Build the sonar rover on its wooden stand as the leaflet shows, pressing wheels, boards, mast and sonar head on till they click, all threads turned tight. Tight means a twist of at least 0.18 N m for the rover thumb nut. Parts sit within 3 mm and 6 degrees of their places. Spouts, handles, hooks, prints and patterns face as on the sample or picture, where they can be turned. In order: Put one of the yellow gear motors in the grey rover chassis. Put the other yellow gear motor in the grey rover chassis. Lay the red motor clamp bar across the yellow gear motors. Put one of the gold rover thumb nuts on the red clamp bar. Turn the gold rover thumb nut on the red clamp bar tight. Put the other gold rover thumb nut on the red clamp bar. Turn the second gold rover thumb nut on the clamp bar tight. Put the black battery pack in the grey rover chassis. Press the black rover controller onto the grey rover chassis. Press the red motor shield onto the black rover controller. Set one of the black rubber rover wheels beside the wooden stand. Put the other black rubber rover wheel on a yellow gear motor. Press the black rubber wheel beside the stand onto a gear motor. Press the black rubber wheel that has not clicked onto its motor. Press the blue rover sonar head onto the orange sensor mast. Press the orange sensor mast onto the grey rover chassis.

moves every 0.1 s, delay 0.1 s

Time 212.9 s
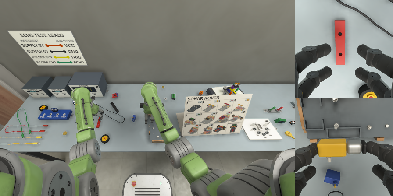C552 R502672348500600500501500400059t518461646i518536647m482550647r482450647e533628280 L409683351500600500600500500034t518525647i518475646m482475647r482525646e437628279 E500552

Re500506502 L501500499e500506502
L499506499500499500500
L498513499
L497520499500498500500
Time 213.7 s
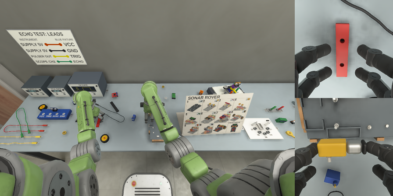C552 R502670348500600500501500400059t518461646i518536647m482550647r482450647e533628280 L408693351500600500600500502034t518525647i518475646m482475647r482525646e437631279 E500552

L501510499
L501504499
L501501499
hold
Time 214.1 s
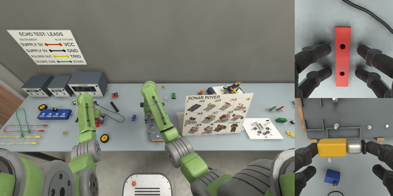C552 R502670348500600500501500400059t518461646i518536647m482550647r482450647e533628280 L408697351500600500600500502034t518525647i518475646m482475646r482525646e437632279 E500552

Lr500501500
Lt500497500i500502500m500502500r500498500
Lt500495500i500504500m500505500r500496500
Lt500495500
R501499499 Lt500495500i500504500m500504500r500496500
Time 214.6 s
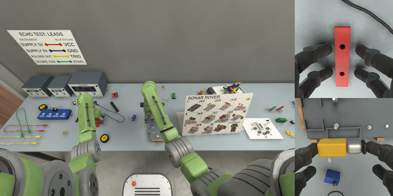C552 R502670348500600500501500400059t518461646i518536647m482550647r482450647e533628280 L408697351500600500600500502027t518521647i518478646m482479646r482522646e436632279 E500552

L501501498t500495500i500504500m500504500r500496500
Lt500495500i500504500m500504500r500496500
Lt500495500i500504500m500504500r500496500
Lt500495500i500504500m500504500r500496500
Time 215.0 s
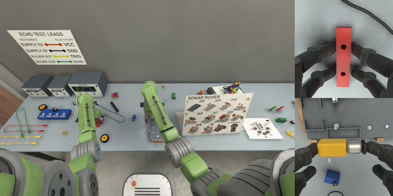C552 R502670348500600500501500400059t518461646i518536647m482550647r482450647e533628280 L408697351500600500600500502018t518516647i518482646m482482646r482518646e436632279 E500552

Lt500499500i500499500m500504500r500496500
Lt500498499i500502499m500502499r500498499
Lt500494497i500508497m500507497r500494497
Lt500492497i500512496m500510496r500491496
Lr500491497
hold
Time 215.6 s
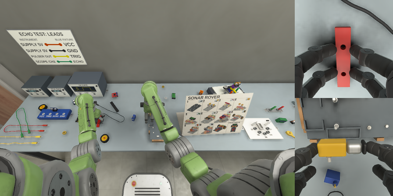C552 R502670348500600500501500400059t518461646i518536647m482550647r482450647e533628280 L408697351500600500600500502015t518514646i518483646m482484646r482516646e437632279 E500552

Li500510497
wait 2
R501505498500500501500 L501494498
R501512497499500503500 L501487498
R501518497499500503500 L504477500500505500500
R500519497499500503500 L509473500500513500500
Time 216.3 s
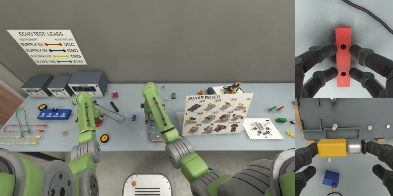C552 R503674347497600498501499400059t518461646i518536647m482550647r482450647e534630279 L409692351500600500600500500015t518514646i518483646m482484646r482516646e437631278 E500552

R500517497 L521474500500524500500
R501514498 L532481500500533500500
R501511499 L536488501500538500500
R501509499500501501500 L536494501499539500500
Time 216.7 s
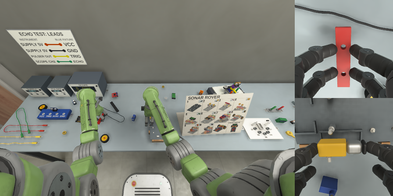C552 R502681347496600498501498400059t518461646i518536647m482550647r482450647e535632278 L419684352500600501591501459015t518514646i518483646m482484646r482516646e441630277 E500552

R501505499 L534497500499539500500
L531497500500540500500
L529497500500540499500e509505500
Re500501501 L530497500499539499500e508506502
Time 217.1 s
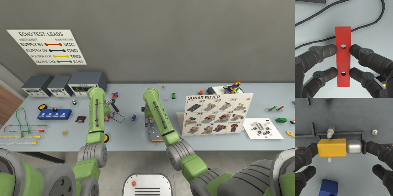C552 R502682347495600498500498400059t518461646i518536647m482550647r482450647e535632278 L432683352500600500555501416015t518514646i518483646m482484646r482516646e445631276 E500552

L531497500499538500500
L530496501500535500500
L527497500500527499500
L522497500500519499500
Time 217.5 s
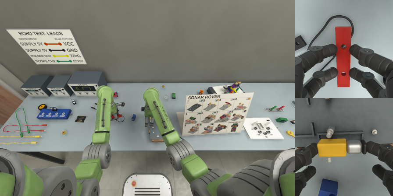C552 R502681347495600498500498400059t518461646i518536647m482550647r482450647e535632278 L444681352500600500509500400015t518514646i518483646m482484646r482516646e449632276 E500552

L513498500500509500500
L505499499500503500500
hold
hold
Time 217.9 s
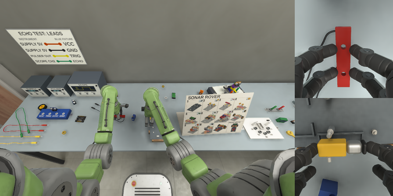C552 R502681347495600498500498400059t518461646i518536647m482550647r482450647e535632278 L447681353500600500500500400015t518514646i518483646m482484646r482516646e450632277 E500552

hold
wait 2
L500500500
hold
L500499499
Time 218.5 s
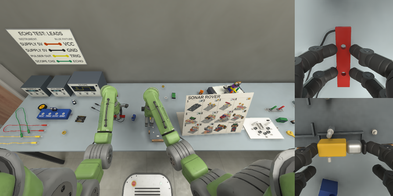C552 R502681347495600498500498400059t518461646i518536647m482550647r482450647e535632278 L447681353500600500501500400015t518514646i518483646m482484646r482516646e450632277 E500552

hold
hold
R500501499500499500500
R500503499
R500504499500499499500
